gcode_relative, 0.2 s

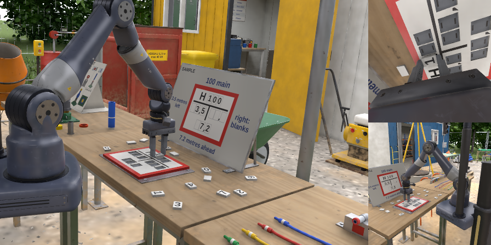R 467 248 28, 1 0 -100, -95 -30 -1, 35. Base. Camera 70 -1060 486, 34 91 -24, 94 -34 6

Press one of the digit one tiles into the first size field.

G91 G1 X-0.2 Y0.1 Z-5.3 A0.0 B0.0 C0.0 S0.0
